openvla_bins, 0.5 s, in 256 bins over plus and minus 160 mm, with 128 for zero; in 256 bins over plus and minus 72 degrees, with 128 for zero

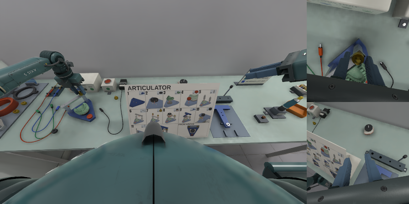R 353 -101 363, -46 2 89, 76 -51 40, 30. L -431 -57 602, 0 62 79, 100 3 -2, 32. Base. Head 0 52. Camera 542, 0 -62 -79

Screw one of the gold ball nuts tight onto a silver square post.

128 128 128 128 128 128 69 128 128 128 128 63 46 75 128 128 128 128 128
